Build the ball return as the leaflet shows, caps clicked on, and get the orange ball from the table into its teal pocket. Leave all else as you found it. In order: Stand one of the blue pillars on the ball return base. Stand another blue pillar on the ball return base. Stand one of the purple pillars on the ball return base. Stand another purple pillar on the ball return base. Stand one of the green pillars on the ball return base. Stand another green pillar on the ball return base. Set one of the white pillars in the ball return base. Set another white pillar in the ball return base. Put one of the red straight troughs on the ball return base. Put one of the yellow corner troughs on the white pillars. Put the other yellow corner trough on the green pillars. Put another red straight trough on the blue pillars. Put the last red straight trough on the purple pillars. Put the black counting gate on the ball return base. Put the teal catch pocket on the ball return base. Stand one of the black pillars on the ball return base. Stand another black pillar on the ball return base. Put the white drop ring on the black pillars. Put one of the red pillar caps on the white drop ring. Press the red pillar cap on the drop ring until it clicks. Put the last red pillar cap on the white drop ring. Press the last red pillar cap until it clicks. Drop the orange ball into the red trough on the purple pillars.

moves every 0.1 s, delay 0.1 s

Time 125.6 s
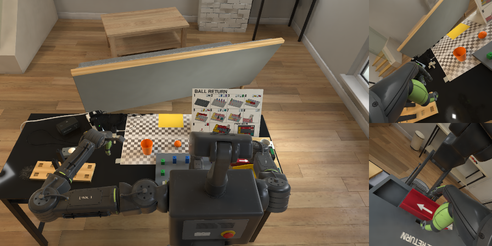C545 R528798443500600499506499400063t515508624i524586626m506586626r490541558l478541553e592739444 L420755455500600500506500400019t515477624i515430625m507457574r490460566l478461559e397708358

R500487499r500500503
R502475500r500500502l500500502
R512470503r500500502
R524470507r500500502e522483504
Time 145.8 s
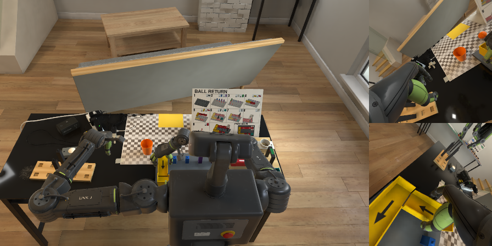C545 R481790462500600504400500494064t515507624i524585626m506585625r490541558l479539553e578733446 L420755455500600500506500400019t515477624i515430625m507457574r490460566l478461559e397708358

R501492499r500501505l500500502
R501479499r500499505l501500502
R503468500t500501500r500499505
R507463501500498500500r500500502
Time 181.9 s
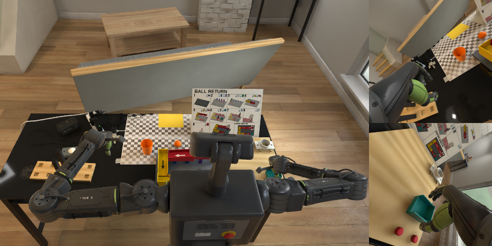C545 R629797461532595502493501600071t515504625i524590626m506589625r490540566l479539560e663712388 L420754454500600500506500400019t515477624i515430625m507457574r490460566l478461559e397708358

R500509500
R499503499m500495500
Rt500503500i500497500m500495500
Ri500497500m500495500
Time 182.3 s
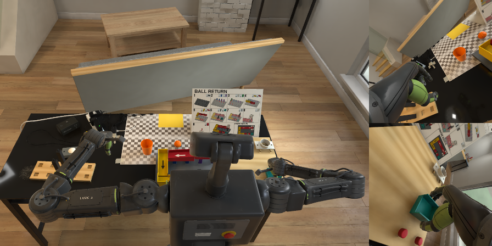C545 R629800461532595502493501600064t515506625i524587626m506584625r490540566l479539560e663713389 L420754455500600500506500400019t515477624i515430625m507457574r490460566l478461559e397708358

Rt500503500i500497500m500495500
Rt500503500i500497500m500495500
Rt500503500i500496500m500495500
Rt500498500m500500499
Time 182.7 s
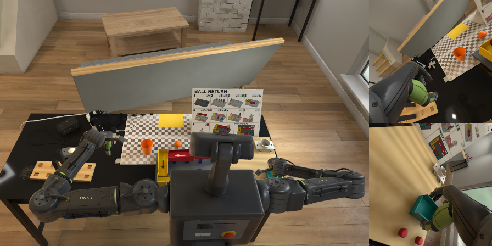C545 R629800461532595502493501600058t515509625i523583626m506579626r490540566l479539560e663713389 L420754455500600500506500400019t515477624i515430625m507457574r490460566l478461559e397708358

Ri500496500m500501500
Ri500495500
Ri500495500
Ri500494500
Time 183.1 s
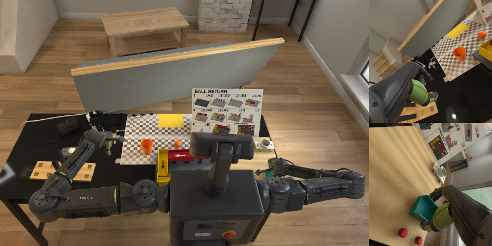C545 R629800461532595502493501600058t515506625i524578626m506580626r490540566l479539560e663713389 L420754455500600500506500400019t515477624i515430625m507457574r490460566l478461559e397708358

Rt500504499i500498499m500497499
Rt500512500i500497499m500494499r500500498l500500498
Rt501518499i499494499m500492498r500500497l501500497
R500498500i499492499
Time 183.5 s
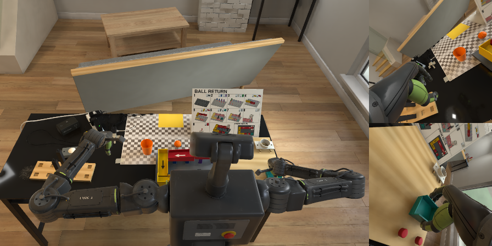C545 R630800461532595502493501600054t515508624i524577625m506578625r490540565l479539559e663713389 L420754455500600500506500400019t515477624i515430625m507457574r490460566l478461559e397708358

R499491500t501517499i499489499m500492499r500500497l501501497
R496482499m500491498r500500497
R483478495501499501500l500500498
R468480491r500500497l500500498e498498509
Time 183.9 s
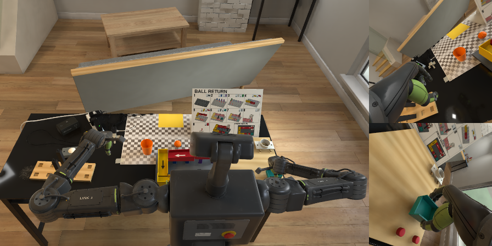C545 R628795460532595502493500600053t515509625i524576626m507577625r490540561l479540555e663712388 L420754455500600500506500400019t515477624i515430625m507457574r490460566l478461559e397708358

R453485488502500502500e494502522
R443491487502501502500m499493498r500501497l500501498
R441495485501501502500
R440495485502500503500
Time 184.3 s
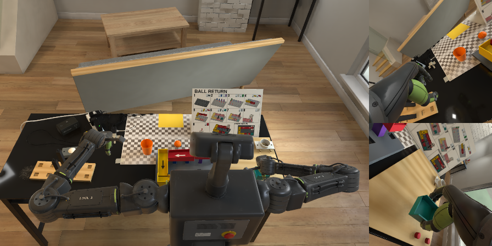C545 R607790455529595505493497600053t515508625i524576626m506576625r491541558l479540553e661713396 L420754454500600500506500400019t515477624i515430625m507457574r490460566l478461559e397708358

R440494484502500503500r499501498l500501498e469521550
R440494484502500503500e460523553
R440494484502500502500e452526552
R441495484502500502500r500502499e444528547
